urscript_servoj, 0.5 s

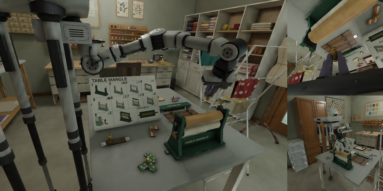R joints 6 112 103 74 81 104 37, 724 -331 275, 19 38 -91, -92 39 -3, 14. Torso joints 685. Base. Camera 211 -761 500, 36 85 -39, 93 -37 6
servoj([0.1129, 1.9603, 1.7922, 1.2950, 1.4164, 1.8162, 0.6491])
rq_move(222)
set_torso([0.685])
set_base([0.000, 0.000, 0.0000])

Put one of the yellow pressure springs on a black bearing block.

servoj([0.3479, 1.8826, 1.8735, 0.7071, 1.5080, 1.8467, 1.0414])
rq_move(255)
